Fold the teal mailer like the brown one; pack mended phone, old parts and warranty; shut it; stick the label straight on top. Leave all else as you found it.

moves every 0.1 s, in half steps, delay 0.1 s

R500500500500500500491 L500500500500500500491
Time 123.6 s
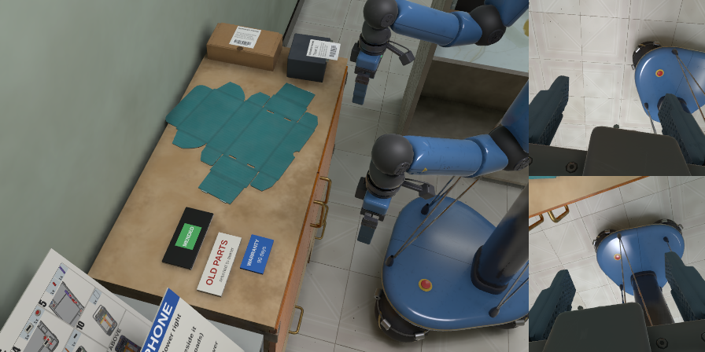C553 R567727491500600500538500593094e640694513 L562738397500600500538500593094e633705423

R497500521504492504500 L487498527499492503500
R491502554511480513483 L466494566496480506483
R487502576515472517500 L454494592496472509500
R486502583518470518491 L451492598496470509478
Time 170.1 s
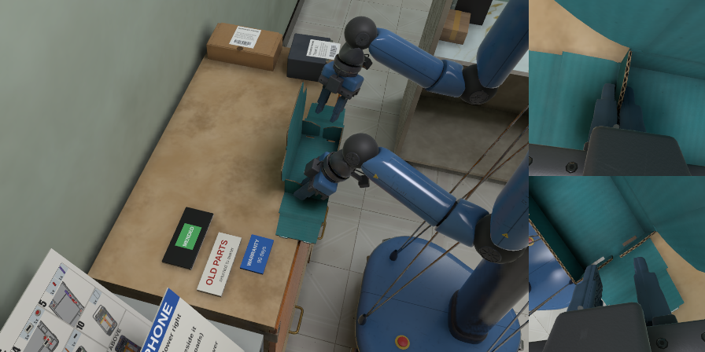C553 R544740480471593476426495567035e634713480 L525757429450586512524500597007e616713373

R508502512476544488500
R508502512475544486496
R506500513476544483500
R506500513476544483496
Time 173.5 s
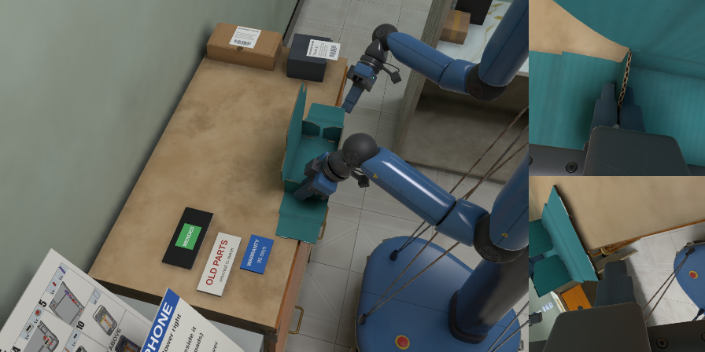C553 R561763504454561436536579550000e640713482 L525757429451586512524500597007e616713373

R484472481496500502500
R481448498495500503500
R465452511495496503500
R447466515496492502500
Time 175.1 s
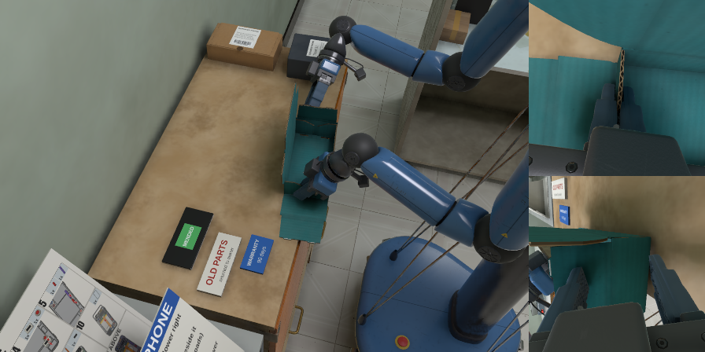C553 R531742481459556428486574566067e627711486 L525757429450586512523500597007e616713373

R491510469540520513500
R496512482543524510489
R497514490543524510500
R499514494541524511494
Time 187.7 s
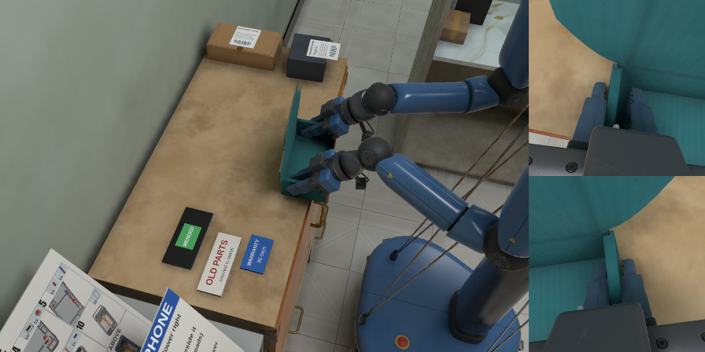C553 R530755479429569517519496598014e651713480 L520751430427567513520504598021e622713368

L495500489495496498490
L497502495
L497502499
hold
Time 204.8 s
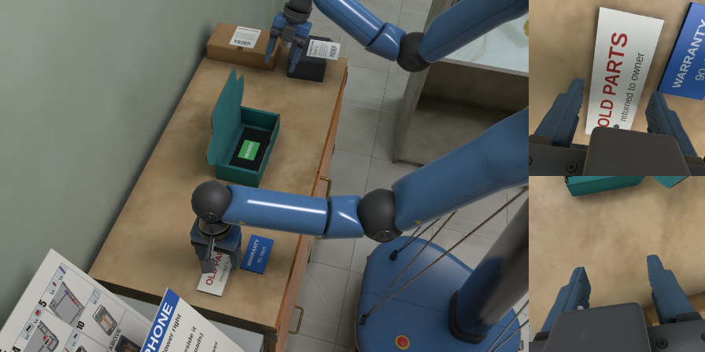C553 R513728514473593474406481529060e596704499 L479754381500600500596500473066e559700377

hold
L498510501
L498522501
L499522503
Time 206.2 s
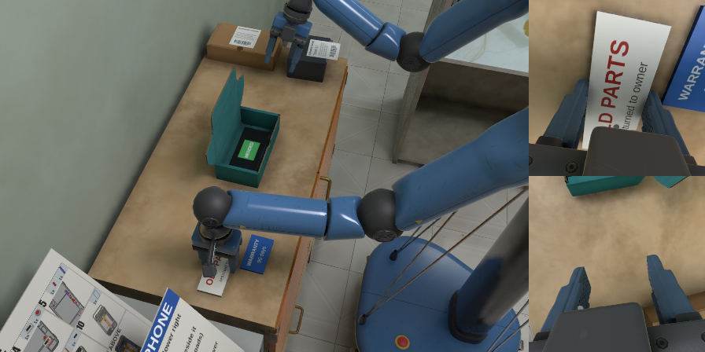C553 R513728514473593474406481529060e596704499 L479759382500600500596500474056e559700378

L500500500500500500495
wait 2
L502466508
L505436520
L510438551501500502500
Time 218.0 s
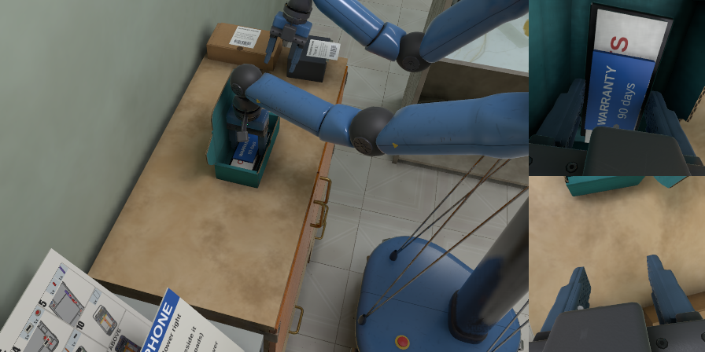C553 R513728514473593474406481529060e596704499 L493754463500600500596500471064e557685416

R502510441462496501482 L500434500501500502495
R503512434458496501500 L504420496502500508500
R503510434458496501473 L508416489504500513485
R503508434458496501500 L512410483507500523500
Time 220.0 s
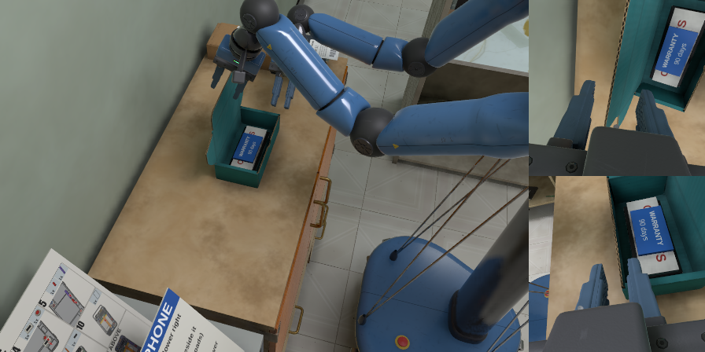C553 R512739479478557421404500527024e600706496 L480703463467594510590534474045e557685416

R487542457500500500500 L496530502
R490532462 L498536501
R492522470500500500476 L498534501500500500460
R496512484 L500520500500500500460
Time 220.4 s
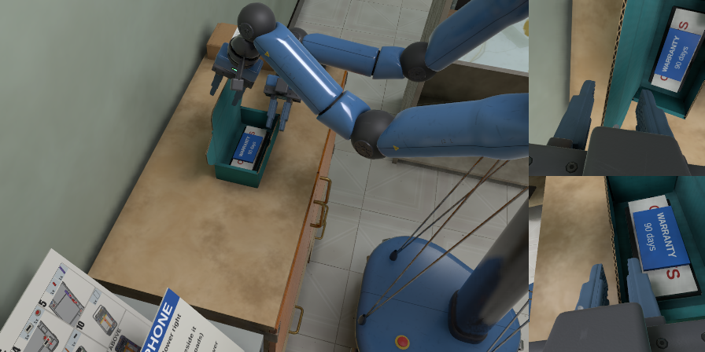C553 R510747471478557421404500527024e598706493 L480710464467594509591534474045e558687415

L500506500500500500460
L500500500500500500460
hold
hold
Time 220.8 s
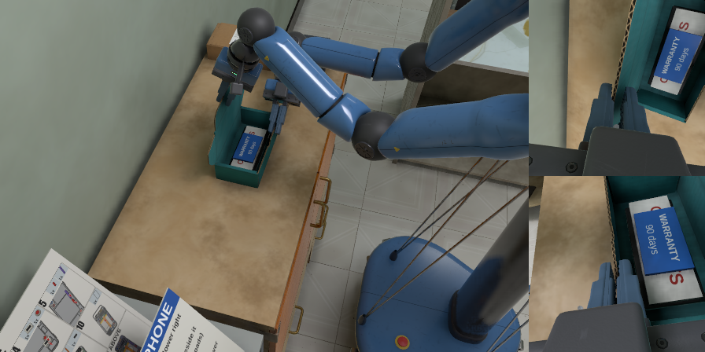C553 R509747470478557421404500527007e598706493 L480711464468594509591533474006e558687415

L500498500502500504500
L504502498505500520500
R502500499 L507506496510500538500
L507508496513498545500
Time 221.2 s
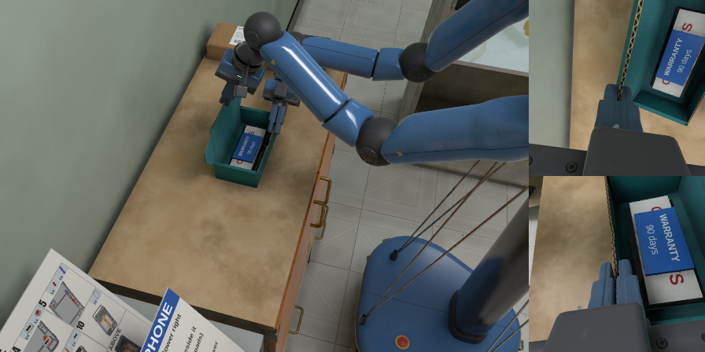C553 R509747470478557421404500527007e598706493 L481712463456589513585546475003e564694412

L499508498514498546500
L494510501513500547500
L492512502512500546500
L492512502513498545500
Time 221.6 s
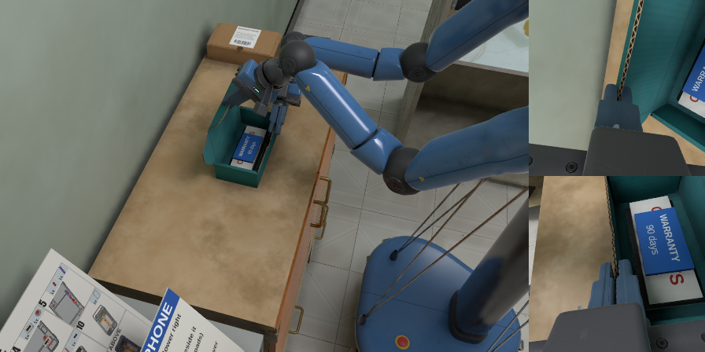C553 R509747470478557421404500527007e598706493 L480714463428566521564575482003e579707404

L494512501513498543500
L496512500513500543500
L493514499511500544500
L486516503512498541500
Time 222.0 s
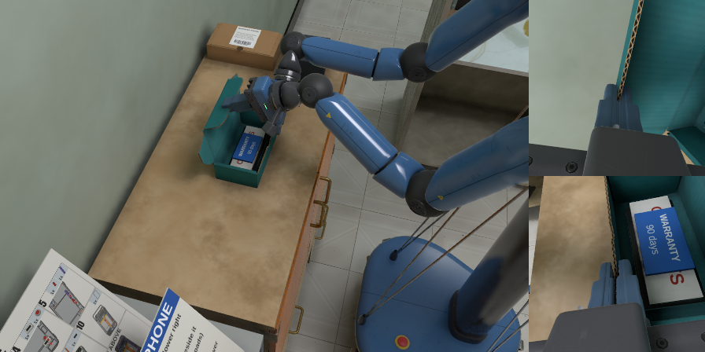C553 R509747470478557421404500527007e598706493 L479716464410536525535593490002e590713397

L476520505511498539500
L469524509509500531500
L464526509507500523500
L462530510504500518500
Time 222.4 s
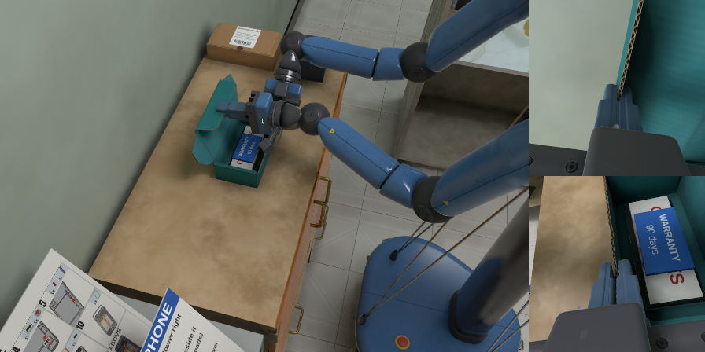C553 R509747470478557421404500527007e598706493 L473721465404510527509600498002e590713397

L462536510503500514500
L464538509503500510500
L483522502499498498500
L504498496496498487500
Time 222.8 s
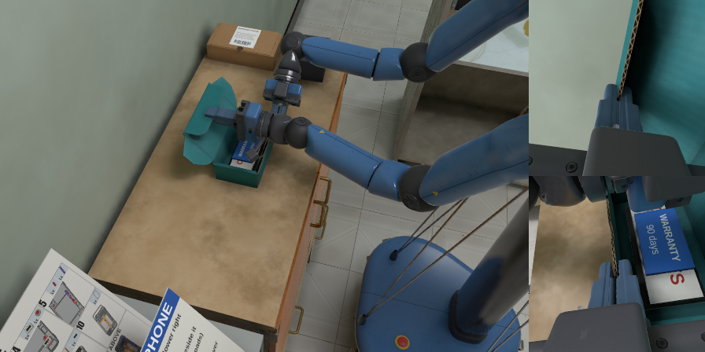C553 R509747470478557421404500527007e598706493 L467726467404502527502600499002e584710400

L515486495496500482500
L517482494495500480500
L521480492494498479500
L530474489492498475500
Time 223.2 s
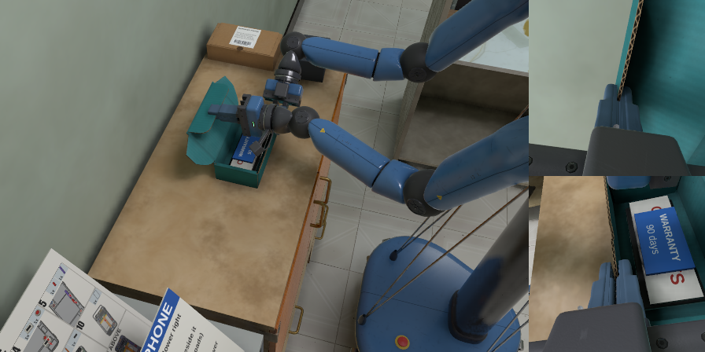C553 R509747470478557421404500527007e598706493 L472722466405517527517598495002e588712398

L542474486495500480500
L550488484502500504500
L554504482506500526500
L555512481508500530500
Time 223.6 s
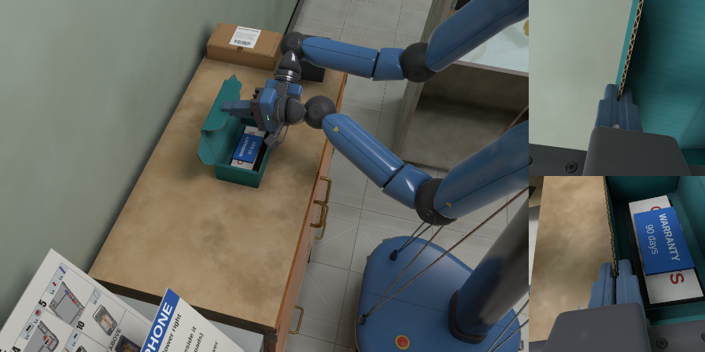C553 R509747470478557421404500527007e598706493 L482718463405514527514599496002e596716392

L555514481507500528500
L558516482506500526500
L545512487504500516500
L511502495499500494500
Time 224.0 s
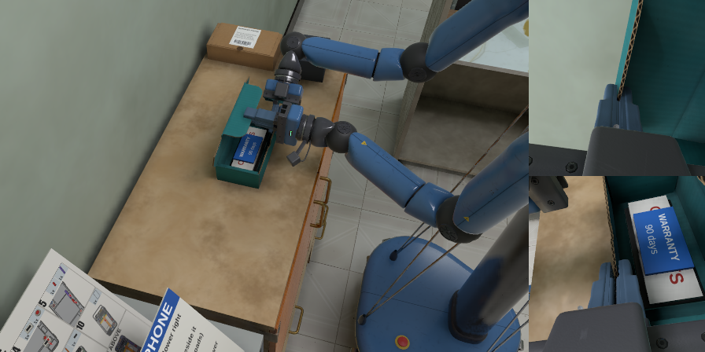C553 R510747470478557421404500527007e598706493 L494720460404494527494600502002e604718385

L483492502495500476500
L475490504491498469500
L473488504490498467500
L473488504489500465500
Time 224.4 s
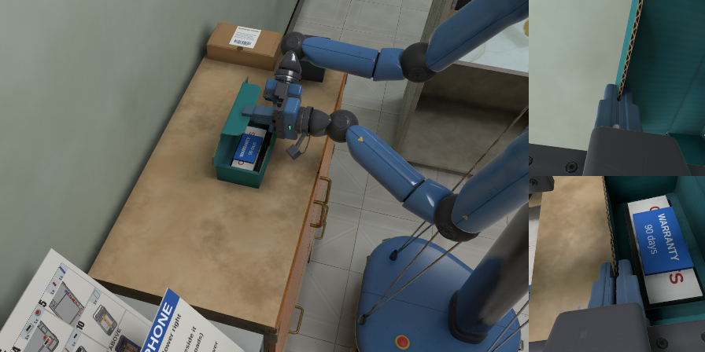C553 R510747470478557421404500527007e598706493 L489717461405517526516599496002e601717389

L473488504489500465500
L482490504493500477500
hold
hold
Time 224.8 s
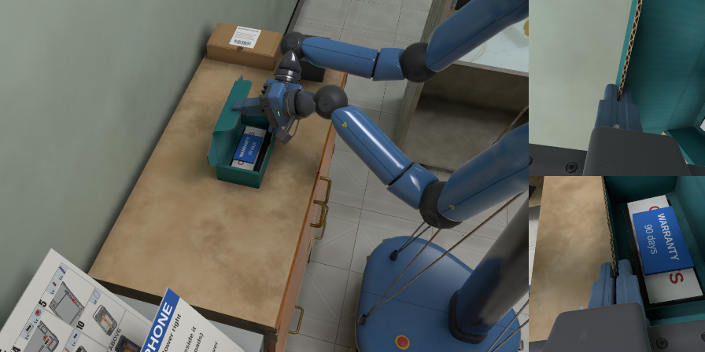C553 R509747470478557421404500527007e598706493 L486716462410534525533594491002e595715394

hold
R502500499500500500519 L501498497500500500523
hold
hold
hold
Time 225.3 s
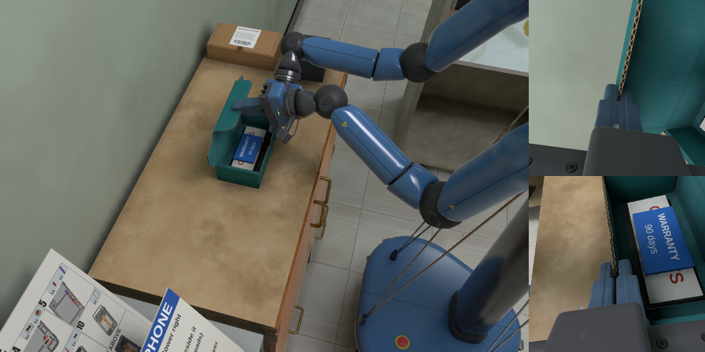C553 R509747470478557421404500527007e598706493 L486716462410534525533594491013e595715393

hold
hold
R503490514 L511496495501502497500
R509468545 L537486475502504490500
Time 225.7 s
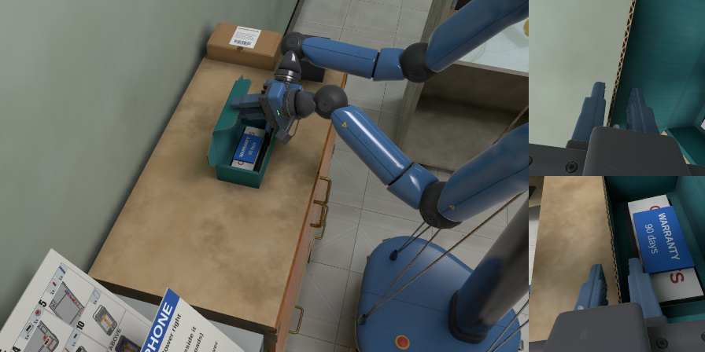C553 R510747471478557421404500527026e599706493 L486716462410535526533594491025e595715393

R509448567504500500500 L546482454501506479500
R497442575510500497500 L523490444504508467500
R482444576513500496506 L498498438506512459506
R473446576515498495500 L487502437506514454500
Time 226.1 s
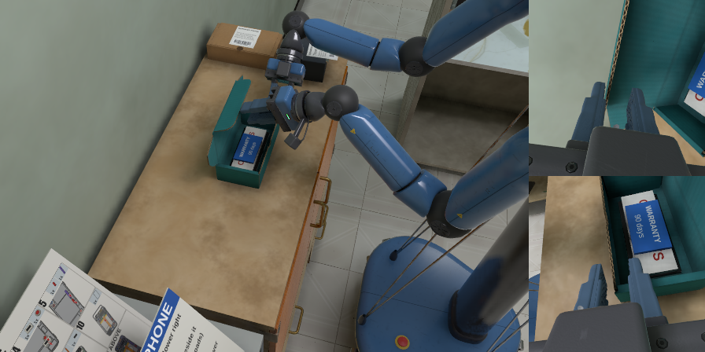C553 R510736485478561424404500527026e595702500 L493713451419550531550586491025e596716388

R465448573517498494500 L483504439506514454500
R454448565521500494500 L483504444506512454500
R445450550525500492505 L484504450506512454500
R432452534527500491500 L478504460506514454500
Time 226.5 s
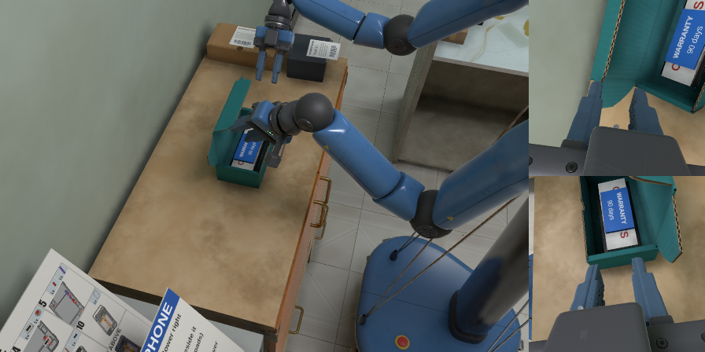C553 R501725501482573434404500527036e582689507 L489714438445572542576564489031e582712387

R435462522525500492500 L469508469506514454505
R464482509 L458510479506512454500
R489496501504500500500 L453512488507512456500
L455510491505512457500
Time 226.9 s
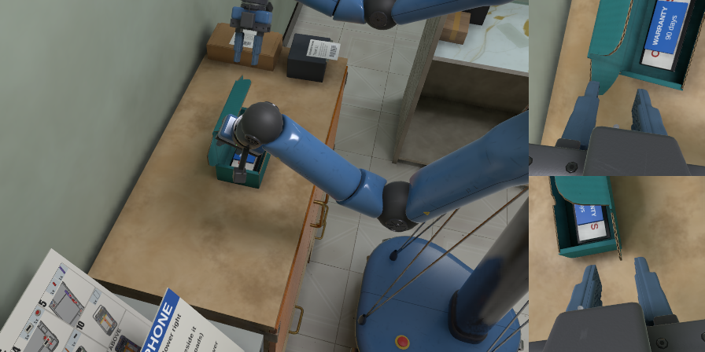C553 R491719505486582444404502527037e573678507 L481716432477583550592535483036e561701386

R503498501 L459508494504512460500
L463508494505510466500
L469508491504508471500
L473506491503506474500
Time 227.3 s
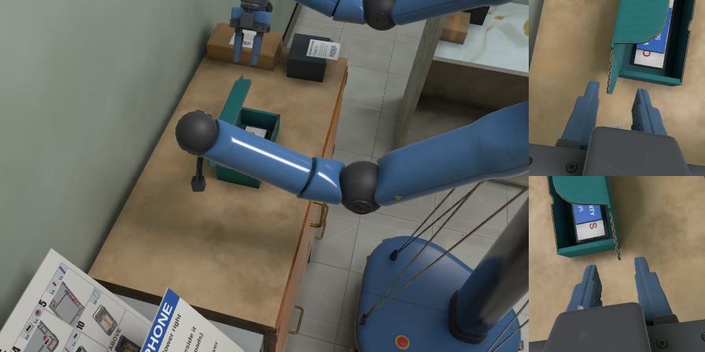C553 R491718505485582445404501527037e573679507 L472718431507583555596508475036e543684386

L485504496501504484500
hold
hold
hold
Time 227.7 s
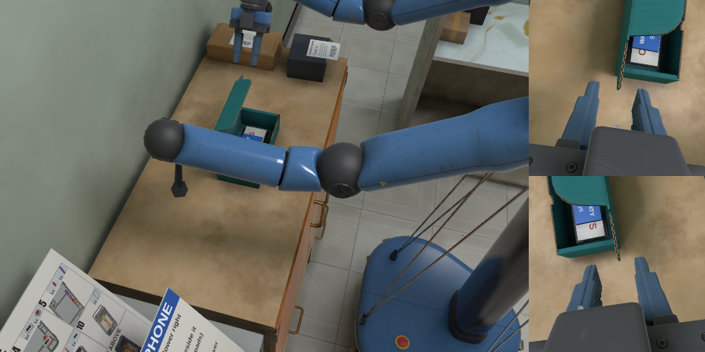C553 R490719505485582445404501527037e573679507 L469719430517582555596499472036e538677386

hold
R494524483499498498496 L508524512499498498496
R488546468497498495500 L514546524499496494500
R490546467500498496500 L513546527
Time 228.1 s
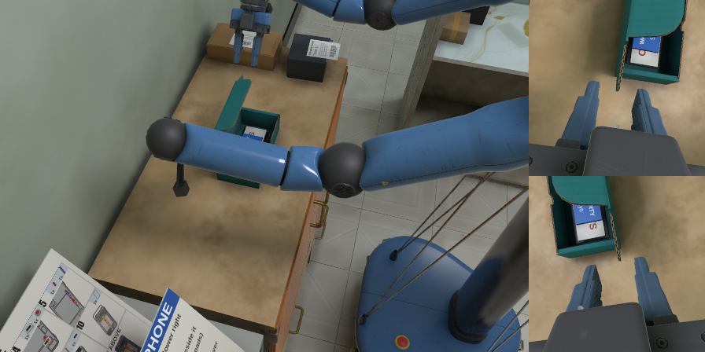C553 R490722502487582444403502526037e571677506 L471722432517582555596498473036e539678387

R494534474 L507534523
R500518487500500500500 L504518513
R501504497 L504504504
hold
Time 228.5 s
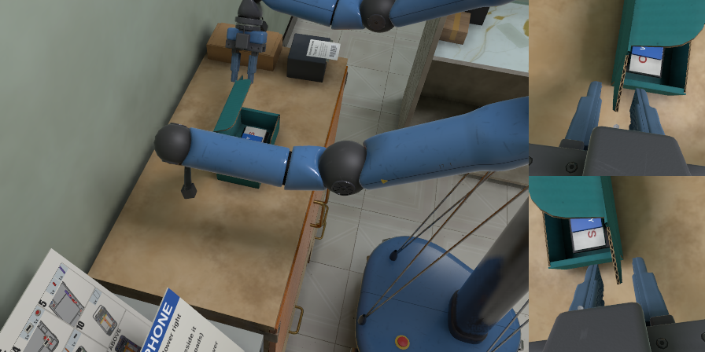C553 R488729498488582444403504525033e571677504 L472728436518582555597496474032e540679389

R502498499500500500468 L502498499500500500468
hold
hold
hold
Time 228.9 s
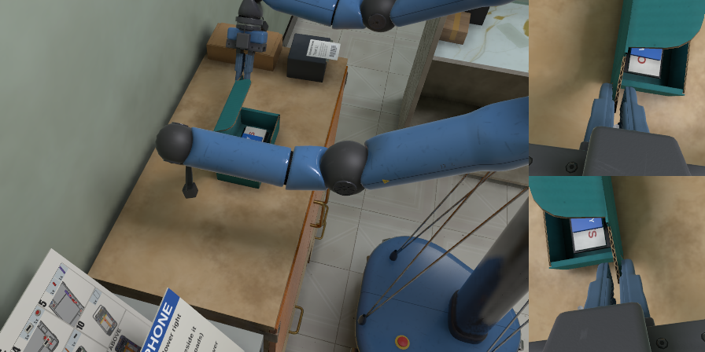C553 R489728498488582444403504525003e571677504 L472728436518582555597496474003e540679389

L500500500
hold
hold
R505500497501518502500 L506500499499480503500
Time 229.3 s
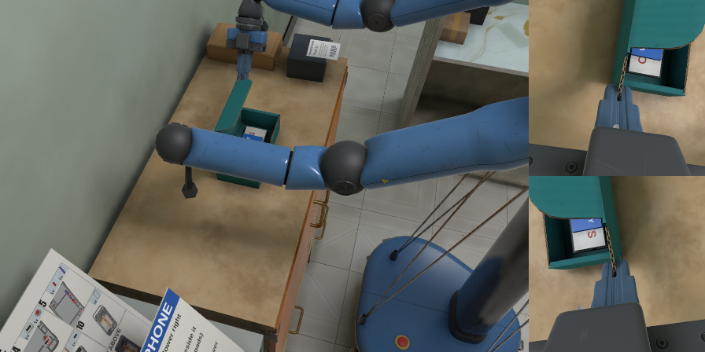C553 R489728498488582444403504525002e571678504 L472728436518582555597497474002e540679389

R510500493502536504500 L513500500500462504500
R517500489502542504500 L521500501500458504500
R519500488502544504500 L521500501502458504500
R517500489500544504500 L521500501503458505500
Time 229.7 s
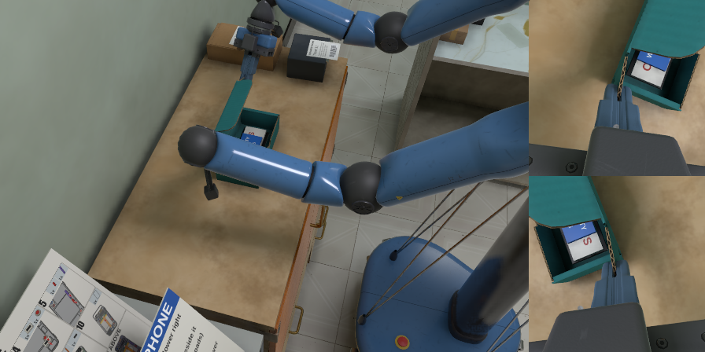C553 R491728496469582451415500553002e584694499 L475728435497582558600500505002e554695387

R513500491500542504500 L519502502503458505500
R511502490500542504500 L515502504503456505500
R510502488501542506500 L514502506504458504500
R511502486499542507500 L515502508504458504500
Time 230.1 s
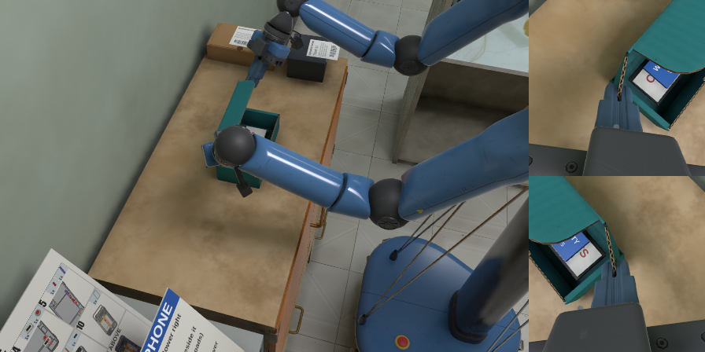C553 R494729494452580465437496578002e596705493 L479729436475580555593504537002e567705386

R511502486498542505500 L515502508504458504500
R508502485498542505500 L517504507504458504500
R508502485498542505500 L517504507504458504500
R508502485497540508500 L515504508507460505500
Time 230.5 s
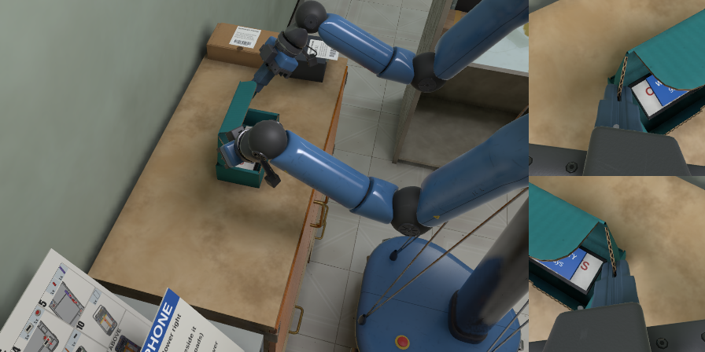C553 R496729492439577483467495594002e606711486 L482729437455577545575505566002e579711387

R506504486497540508500 L513504512507460505500
R504504487496542509500 L511504513509460504500
R504504485496540509500 L511504513510460506500
R504504485496540509500 L511504513510460506500
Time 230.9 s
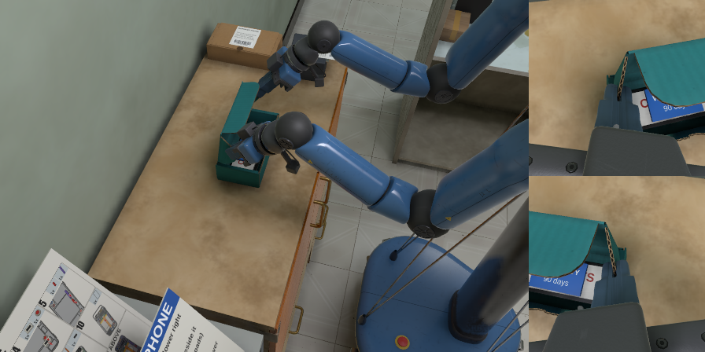C553 R498730488431572502499496600002e613714481 L484730439438572532550504587002e588714387

R504504485494540510500 L513504512510460506500
R506504486496536513500 L513506509511464508500
R507508487497530517500 L513510507512470514500
R511514490501520529500 L515516504513480525500
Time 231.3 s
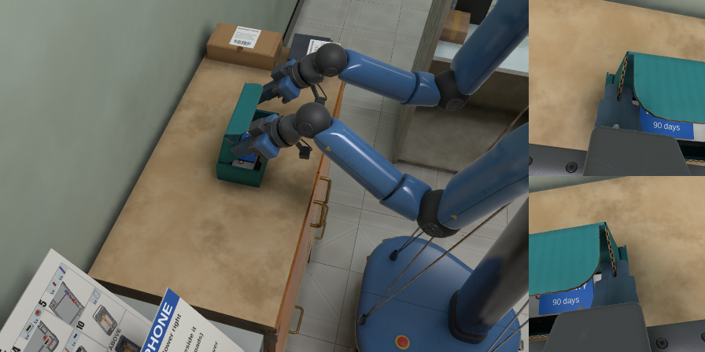C553 R499731486426565521527501596002e619716477 L487731441426564518523500597002e594716388

R516518492507510537500 L517520498513490534500
R518520496511504539500 L518524496513496538500
R516522496511502539500 L515524495513500538500
R513522498509500536500 L513524494511500535500
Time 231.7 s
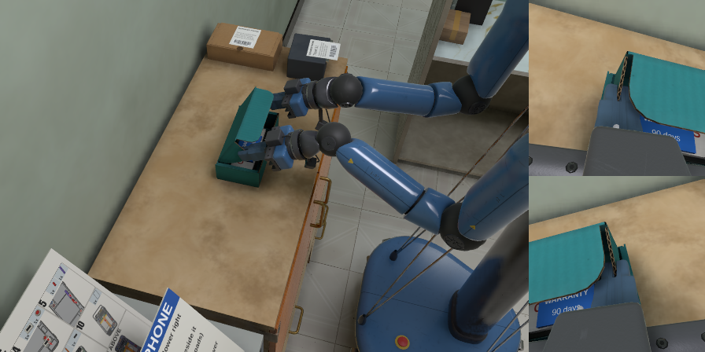C553 R502736484412539528532503595002e633719477 L490735441410538520520496598002e606719381

R508520498508500534500 L509524496510500533500
R506516499506500526500 L508520498506500526500
R504508498502500513500 L506512499504500512500
L502506499
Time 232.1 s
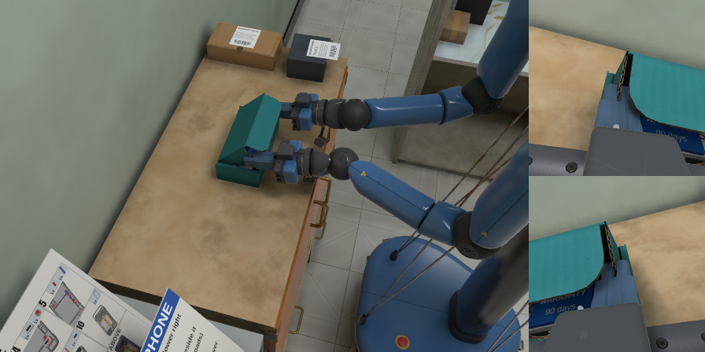C553 R504739484406520529530505595002e638719478 L492738441404520521520495598002e610719378

R499498498500500500500
hold
hold
L500500500500500500500
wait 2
R500498500
L500500500500500500511
hold
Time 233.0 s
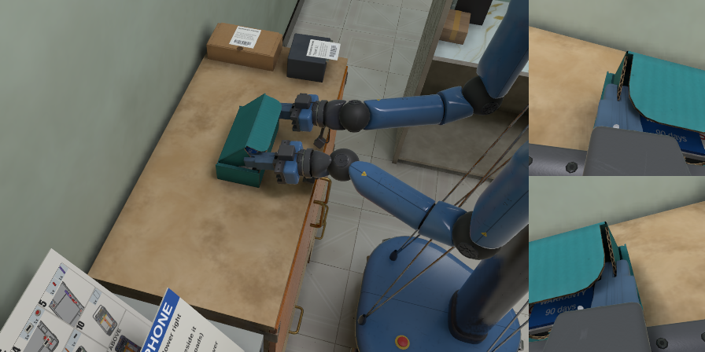C553 R504739484406520529530505595002e638719478 L492738441404520521520495598002e610719378

hold
hold
hold
hold
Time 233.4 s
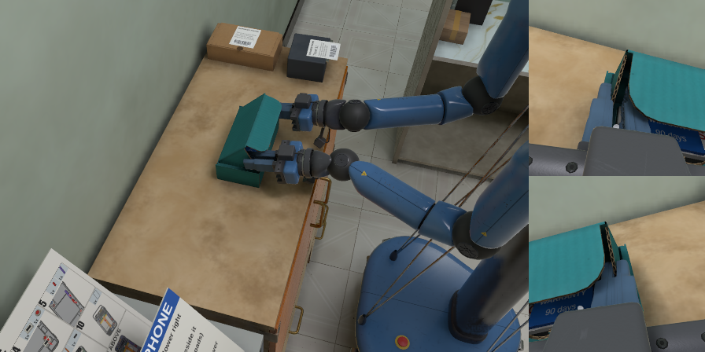C553 R504739484406521529530505595002e638719478 L492739441404520521520495598014e610719378

L510498497500502500500
L546490488496504497500
L572482482491508496504
L556480487483516493500
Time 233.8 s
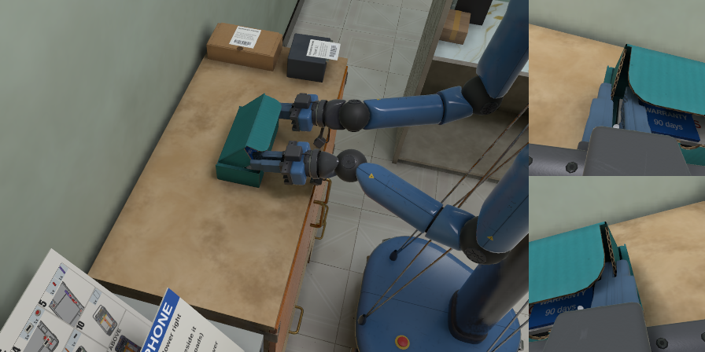C553 R504739484406521528530505595002e638719478 L501737438405522523523498597013e617719373

L526482498475522490509
L511484504470526488500
L509484504467528488500
L512482505466530486505
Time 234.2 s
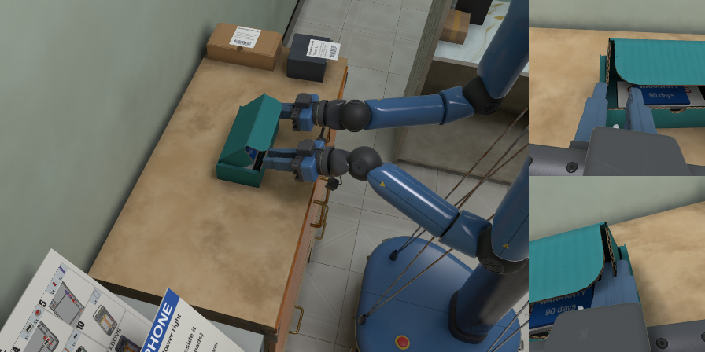C553 R504739484406521529530505595002e638719478 L505733438413537534542515590022e620719371

L513482504465532484500
L517482503463534485505
L517482503463534485500
L517480503463532485504
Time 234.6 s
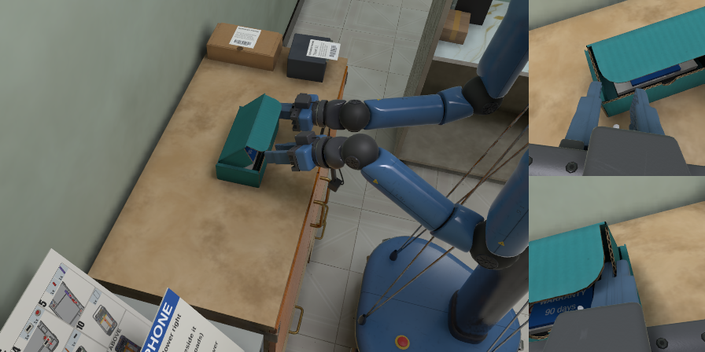C553 R504739484406521529530505595002e638719478 L509729439429557541565531570032e615719374

L516482501463532485500
L511484504463532485506
L505486511465532484500
L499488521466532486500
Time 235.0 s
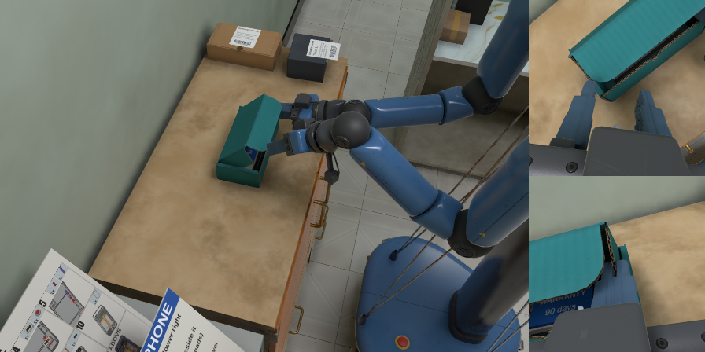C553 R504739484406521529530505595002e638719478 L511725440447575539583538541042e603718381

L492492529467530488500
L487496531469526487505
L483496533471524488500
L483496533473524491500
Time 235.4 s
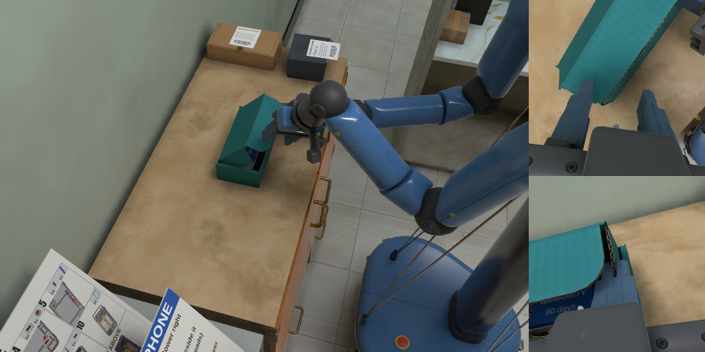C553 R504739484406521528530505595002e638719478 L509724447462588529592536513047e588713392

L483496533475522490500
L483496533475522490500
L483494533475524490500
L482498531475522490500
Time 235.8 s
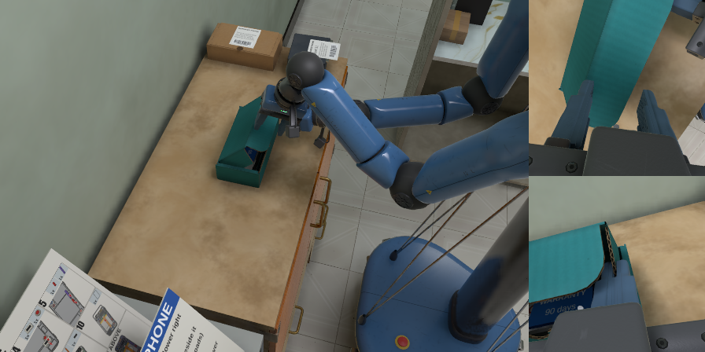C553 R504739484406521529530505595002e638719478 L505723455473595516595529489047e576706403

L482504531478520491500
L487514527483514493500
L495528521488508495500
L497528513494502496500
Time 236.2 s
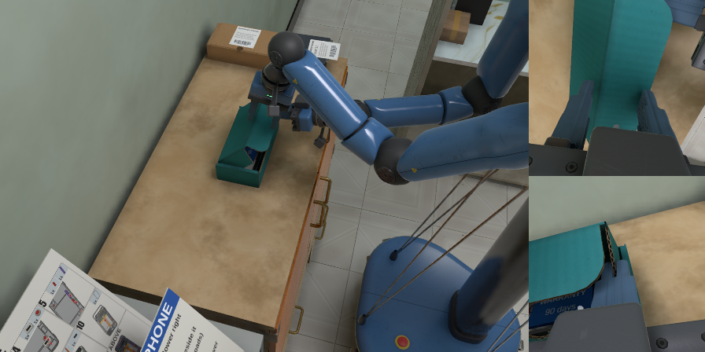C553 R504739484406521528530505595002e638719478 L502727461480598505595520475047e571699411

L500514504499500498500
hold
hold
R500498500500500500510 L500500500
hold
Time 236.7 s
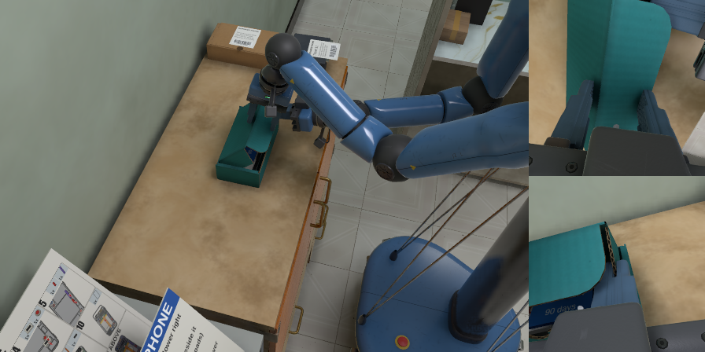C553 R504739484406521529530505595002e638719478 L501728461481598505595519475048e570699411

hold
hold
hold
hold
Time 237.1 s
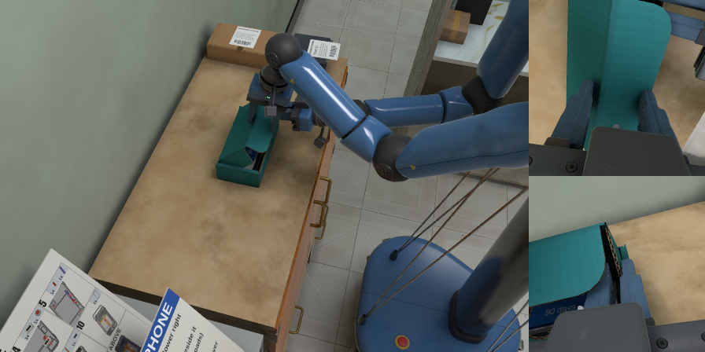C553 R504739484406521529530505595012e638719478 L501728461481598505595519475048e570699411

R520494495
R554486487
R570478501
R561468532
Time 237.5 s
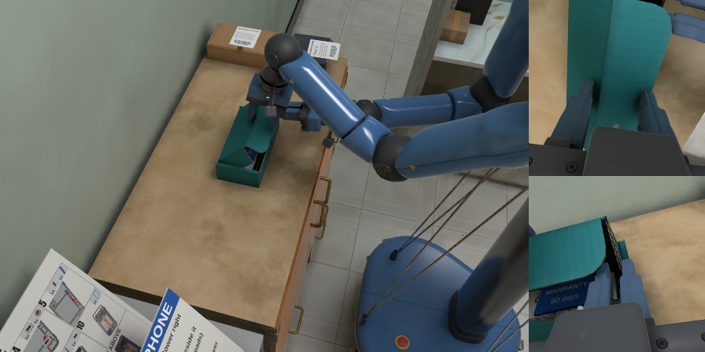C553 R513736483406521528530505595012e647719479 L501728461481598505595519475048e570699411

R547464559 L500506500500500500496
R539462568 L494518501501500502500
R527470554 L487528502503500510500
R511486526 L483530502506500521500
